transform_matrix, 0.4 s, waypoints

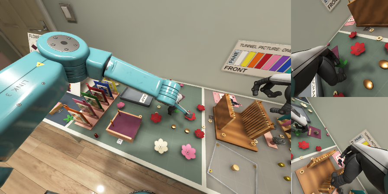R 499 -329 182, 0 0 -100, 97 22 0, 38, tips 15 11 114, 15 83 115, 6 44 74. L 532 -57 27, 0 0 -100, -93 36 0, 6, tips 18 -31 106, 18 -61 107, 6 -43 71. Base. Head 11 46. Camera 197 15 448, 68 13 -72, 19 -98 0
right matrix: -0.224 0.975 -0.003 0.499 0.975 0.224 -0.004 -0.329 -0.003 -0.004 -1.000 0.182; gripper: 0.038; thumb: 0.015 0.011 0.114; index: 0.015 0.083 0.115; middle: 0.006 0.044 0.074
left matrix: -0.364 -0.931 -0.004 0.532 -0.931 0.364 0.002 -0.057 -0.001 0.004 -1.000 0.027; gripper: 0.006; thumb: 0.018 -0.031 0.106; index: 0.018 -0.061 0.107; middle: 0.006 -0.043 0.071
base: 0.000 0.000 0.000
head: 0.191 0.804

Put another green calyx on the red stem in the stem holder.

right index: 0.015 0.083 0.116
left matrix: -0.319 -0.948 -0.006 0.531 -0.948 0.319 0.011 -0.029 -0.008 0.009 -1.000 0.041; index: 0.018 -0.060 0.107; middle: 0.006 -0.043 0.073
